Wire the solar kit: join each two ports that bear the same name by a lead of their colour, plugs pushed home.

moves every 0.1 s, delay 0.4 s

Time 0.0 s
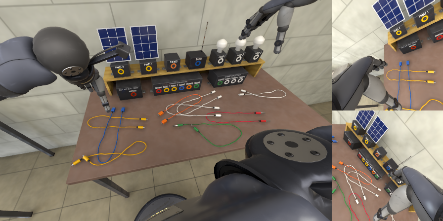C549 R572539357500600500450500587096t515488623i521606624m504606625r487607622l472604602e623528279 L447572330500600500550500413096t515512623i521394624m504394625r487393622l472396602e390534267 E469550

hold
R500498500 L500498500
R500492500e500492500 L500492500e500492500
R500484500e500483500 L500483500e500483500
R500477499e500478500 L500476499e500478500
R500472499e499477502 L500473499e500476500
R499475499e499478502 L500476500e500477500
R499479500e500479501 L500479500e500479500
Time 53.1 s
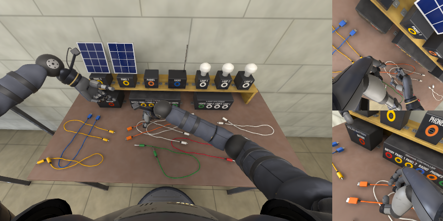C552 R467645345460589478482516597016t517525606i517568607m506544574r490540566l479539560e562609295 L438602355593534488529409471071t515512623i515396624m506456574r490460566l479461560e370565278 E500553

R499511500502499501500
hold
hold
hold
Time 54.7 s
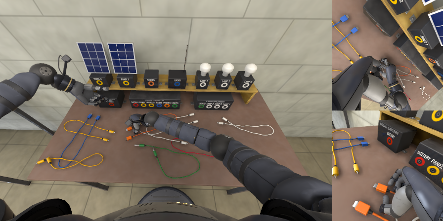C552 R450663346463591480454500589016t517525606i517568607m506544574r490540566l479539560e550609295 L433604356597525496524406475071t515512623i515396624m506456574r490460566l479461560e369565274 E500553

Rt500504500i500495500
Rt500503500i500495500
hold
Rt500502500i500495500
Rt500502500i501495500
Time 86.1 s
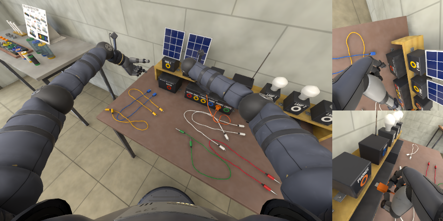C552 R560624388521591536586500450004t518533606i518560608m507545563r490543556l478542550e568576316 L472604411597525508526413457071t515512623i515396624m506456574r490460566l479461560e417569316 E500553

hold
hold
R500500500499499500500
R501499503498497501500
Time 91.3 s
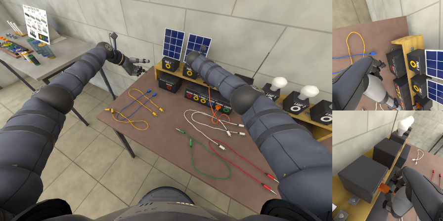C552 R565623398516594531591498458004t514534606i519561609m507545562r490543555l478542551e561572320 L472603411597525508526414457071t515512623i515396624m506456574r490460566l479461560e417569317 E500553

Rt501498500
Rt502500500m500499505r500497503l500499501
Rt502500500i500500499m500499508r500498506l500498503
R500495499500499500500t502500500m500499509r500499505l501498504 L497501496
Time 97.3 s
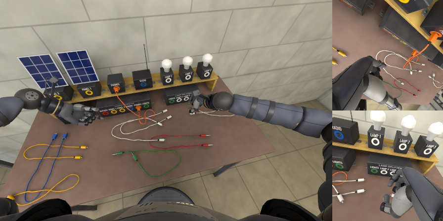C552 R529630358458591502505500600011t517528607i518565608m507543574r490541566l479539559e616572289 L424615337597526498525406476071t515512623i515396624m506456574r490460566l479461560e362560256 E500553

R498500500500499500500 L498500499
hold
hold
hold
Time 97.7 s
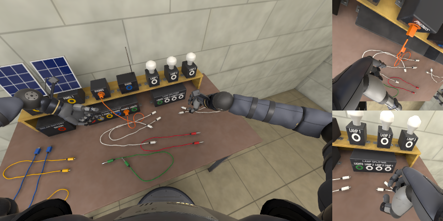C552 R529630358458591502505500600011t517528607i518565608m507543574r490541566l479539559e616572289 L423615337597526498525406476071t515512623i515396624m506456574r490460566l479461560e362560255 E500553

L501500500
hold
hold
hold
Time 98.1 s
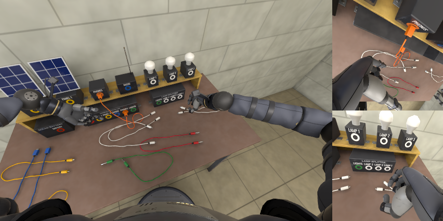C552 R529630359458591502504500600011t517528607i518565608m507543574r490541566l479539559e616572290 L423615337597526499525406476071t515512623i515396624m506456574r490460566l479461560e362560256 E500553

R501507508
R503516518
R505527529
R506535536
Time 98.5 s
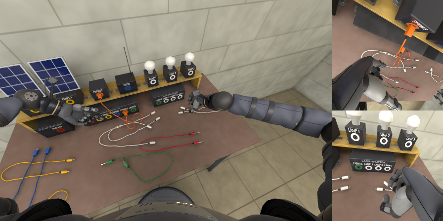C552 R529630359458591502504500600011t517528607i518565608m507543574r490541566l479539559e616572290 L423615337597526499525406476071t515512623i515396624m506456574r490460566l479461560e362560255 E500553

R505537536
R505535531e479510514
R503529518
R502521507
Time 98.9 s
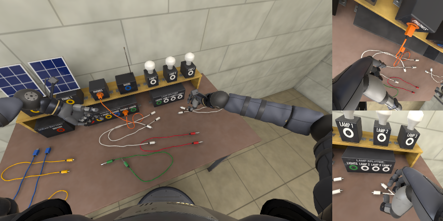C552 R531640370458591501504500600011t517528607i518565608m507543574r490541566l479539559e610576294 L423615337597526499525406476071t515512623i515396624m506456574r490460566l479461560e362560255 E500553

R501512501
hold
R500500500500500500500
hold
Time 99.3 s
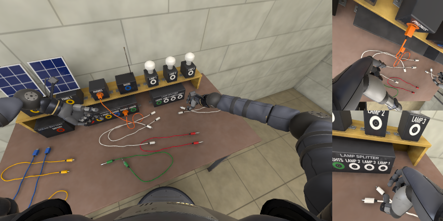C552 R532653378458591501504500600011t517528607i518565608m507543574r490541566l479539559e603580298 L423615337597526499525406476071t515512623i515396624m506456574r490460566l479461560e362560255 E500553

hold
R498505502
R495510503
R493515504
R493516504
R495514503
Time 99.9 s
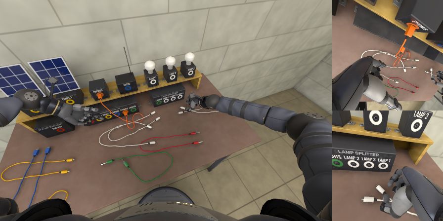C552 R532654379458591502504500600011t517528607i518565608m507543574r490541566l479539559e602581299 L423615337597526499525406476071t515512623i515396624m506456574r490460566l479461560e362560255 E500553

R497509502501499500500
R498506501
R499504500500500500500
hold
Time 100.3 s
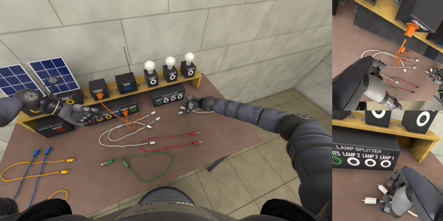C552 R529660380458591501504500600011t517528607i518565608m507543574r490541566l479539559e597585300 L423615337597526499525406476071t515512623i515396624m506456574r490460566l479461560e362560255 E500553

hold
Rt500504500i500496500
Rt500505500i500495500
Ri501495500
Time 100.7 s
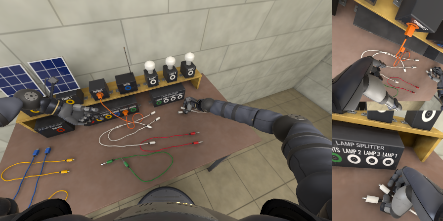C552 R529663381458591502503500600011t517528606i518565608m507543574r490541566l479539559e596586300 L423615337597526499525406476071t515512623i515396624m506456574r490460566l479461560e362560255 E500553

Ri501495500
Rt500502500i501495500
Rt500501499i500496498
Rt501511494i502488493m500500497r500500498l500501498
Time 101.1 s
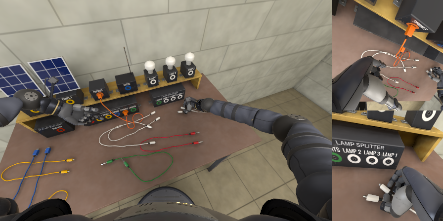C552 R528663381458591501503500600006t517532606i518562608m507543574r490541566l479539559e596586300 L423615337597526499525406476071t515512623i515396624m506456574r490460566l479461560e362560255 E500553

Rt502520489i504482488r500500497l501500497
Rt503521488i505480487m500500497l501500497
Rt503520489m500500497r500500497l501500497
Rt503520489m500500497r500500497
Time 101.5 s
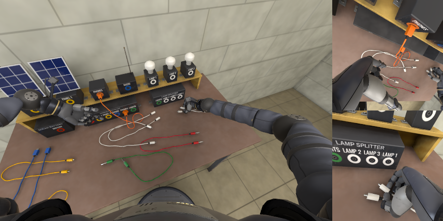C552 R529663381458591501503500600003t518532606i518558608m507543574r490541566l479539559e596586300 L423615337597526499525406476071t515512623i515396624m506456574r490460566l479461560e362560255 E500553

Rt503521488i504480486m500500497r500500497l500500498
Ri505480486m500500497r500500497l500500498
hold
Ri505479485m500500497r500501497l500501498
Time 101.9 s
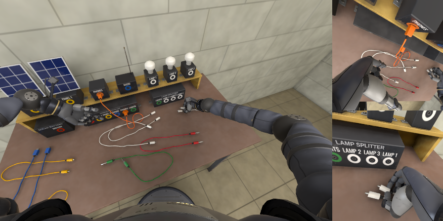C552 R529663381458591501503500600000t517535605i519556608m507543571r490540563l479539556e596586300 L423615337597526499525406476071t515512623i515396624m506456574r490460566l479461560e362560255 E500553

hold
hold
Rm500501498r499501499l500501499
hold
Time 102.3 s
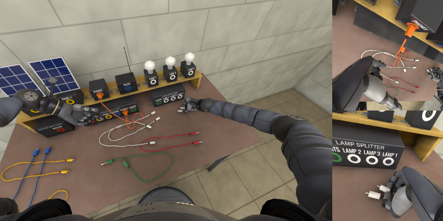C552 R529663381458591501503500600000t517536605i518557608m507543567r491540559l479539553e596586300 L423615337597526499525406476071t515512623i515396624m506456574r490460566l479461560e362560255 E500553

hold
Rm500501499r500501499l500501499
hold
hold
hold
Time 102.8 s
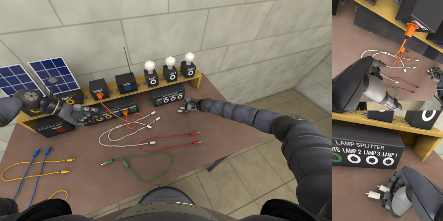C552 R529663381458591501503500600000t517535605i518556608m507545563r490542556l478541551e596586300 L423615337597526499525406476071t515512623i515396624m506456574r490460566l479461560e362560255 E500553

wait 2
R500492500500501500500 L492497496500497500500
R501483501499503500500 L482494491500494500500
R503475504498508500500 L469490484500491500500
R505473507496513501500e504490503 L461487479500489500500
R507475510495516501500e501490505 L456485477500487500500
R508479512495518501500e498493505 L455485477500487500500
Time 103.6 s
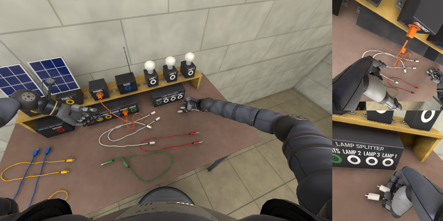C552 R529659381458591502505500600000t517535605i518556608m507545562r490543556l478542550e597585300 L419614335597526503526406477071t515512623i515396624m506456574r490460566l479461560e361557251 E500553

R508482512495518501500e496495505 L458487480500488500500
R509482512495517502500e495494506 L464488483500489499500
R508483512495517502500 L473491486500492499500
R508484512496517502500 L482494490500495500500
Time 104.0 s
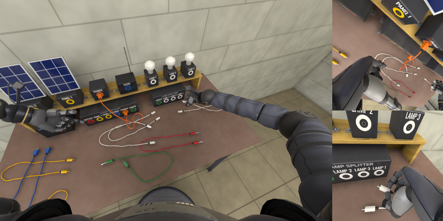C552 R532649385457590505528507596000t517535605i518556608m507545562r490543556l478542550e598581302 L401608327594526520530406482071t515512623i515396624m506456574r490460566l479461560e360542237 E500553

R508484512496518502500 L491497496
R508484513496518503500 L497499499500499500500
R508483513496517503500
R508483512496517503500
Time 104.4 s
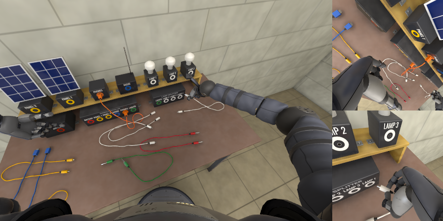C552 R535642390457590510551515585000t516535605i518556608m507545562r490543556l478542550e596579304 L389604322591525532531406486071t515512623i515396624m506456574r490460566l479461560e362534229 E500553

R508483512496517504500
R508484512497517504500e490490509
R508483513497517504500
R506484514497517504500
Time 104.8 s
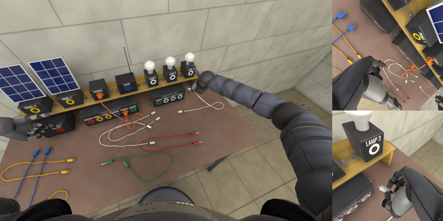C552 R539635395456589516568521570000t516536605i518556608m507545562r490543556l478542550e593578306 L388604321591525533531406486071t515512623i515396624m506456574r490460566l479461560e362534229 E500553

R504486515498516503500
R502489516498514503500
R499494516499510502500
R496497514500506501500
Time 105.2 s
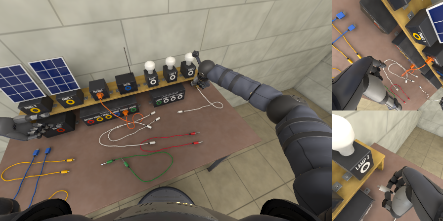C552 R542627402456586524583530546000t516536605i518556608m507545562r490543556l478542550e587573311 L388604321591525533531406486071t515512623i515396624m506456574r490460566l479461560e362534229 E500553

R497499508500502501500
R499500503
hold
hold
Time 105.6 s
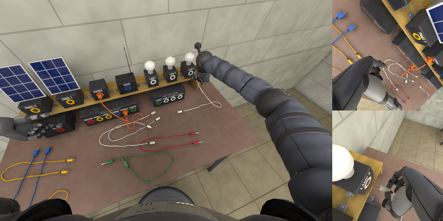C552 R542624409457585529588533532000t516536605i518556608m507545562r490543556l478542550e578571315 L388604321591525533531406486071t515512623i515396624m506456574r490460566l479461560e362534229 E500553

hold
hold
hold
R499499502499499494500
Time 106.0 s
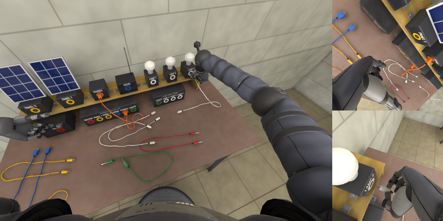C552 R542624410456585529588534532000t516536605i518556608m507545562r490543556l478542550e577571315 L388604321591525533531406486071t515512623i515396624m506456574r490460566l479461560e362534229 E500553

R499498505498498488500
R497497506498497488500
R497499506498498491500
R497499506499499495500
R498499505500500498500
R498500506
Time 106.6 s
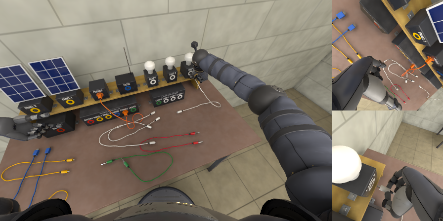C552 R541624411465590527591525534000t516536605i518556608m507545562r490543556l478542550e571569318 L388604321591525533531406486071t515512623i515396624m506456574r490460566l479461560e361534229 E500553

R496500507
R495499508
R494499508
R494499507
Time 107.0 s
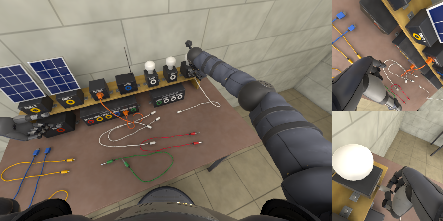C552 R541624413471592525592520534000t516536605i518556608m507545562r490543556l478542550e564568319 L388604321591525533531406486071t515512623i515396624m506456574r490460566l479461560e362534229 E500553

R494499506
R493498508
R492498509
R491498509 L498502503
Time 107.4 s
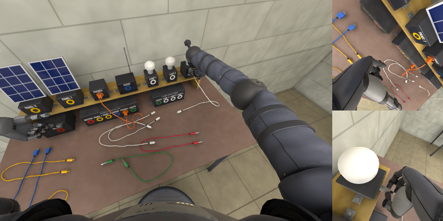C552 R539624416471592525592520534000t515536605i518557608m507545562r490543556l478542550e558567320 L388604321591525533531406486071t515512623i515396624m506456574r490460566l479461560e362534229 E500553

hold
hold
hold
R497499502501499500500
